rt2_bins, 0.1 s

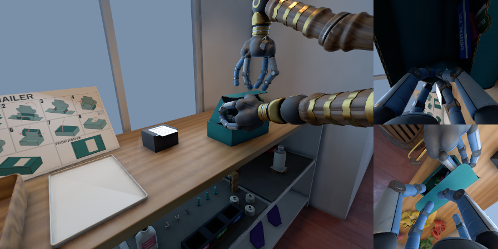R 544 -119 234, 9 1 -100, 100 1 9, 115, tips 0 -48 179, 20 0 179, 0 87 178, -20 0 178. L 582 8 124, 97 0 -23, -16 -71 -68, 2, tips 0 11 178, 11 0 178, 0 -11 178, -12 -1 178. Base. Camera 86 498 305, 81 -50 -30, -54 -84 -6

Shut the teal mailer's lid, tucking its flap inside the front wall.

0 129 130 127 128 132 127 105 128 128 128 128 128 128 128 128 128 128 128 128 128 128 128 128 128 128 255 128 128 128 128 128 128 128 128 128 128 128 128 128 128 128
